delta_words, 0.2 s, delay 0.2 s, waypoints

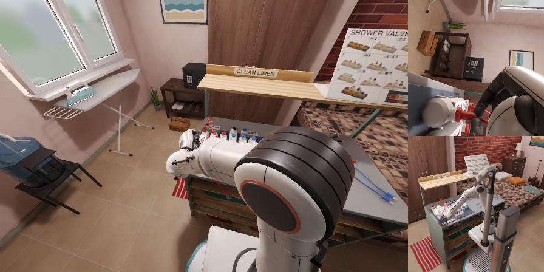R -19 577 549, 64 53 56, -59 -14 80, 0, tips 24 55 153, 26 77 156, 9 64 90, -14 61 80, -31 59 73. Base. Head 14 43. Camera 1542, 0 69 73, 100 0 0

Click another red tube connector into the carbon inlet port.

R right 1 down 13 near 2 tipaway 0t506529483i506473481m500500499r500500500l500500499 B500500500
